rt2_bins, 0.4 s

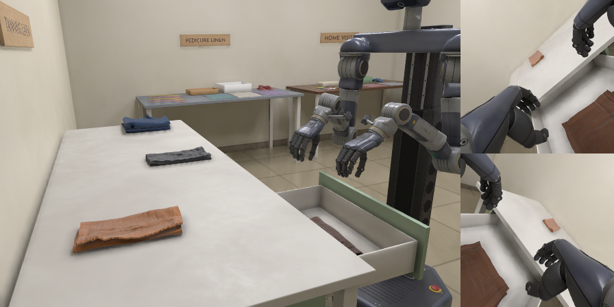R 475 -105 907, 20 -2 -98, 97 13 20, 47, tips 15 16 125, 21 77 125, 4 78 126, -13 77 121, -28 80 109. L 495 98 907, 21 -2 -98, -93 32 -20, 47, tips 15 -16 124, 21 -78 125, 4 -77 125, -13 -78 122, -27 -80 110. Base. Camera 1433 750 1301, -56 -78 -28, -81 59 -3

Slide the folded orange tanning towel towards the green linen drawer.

0 128 128 128 128 128 128 130 128 128 128 128 128 128 128 128 128 128 128 128 128 128 128 128 128 128 128 128 128 130 128 128 128 128 128 128 128 128 128 128 128 128 128 128 128 135 101 141
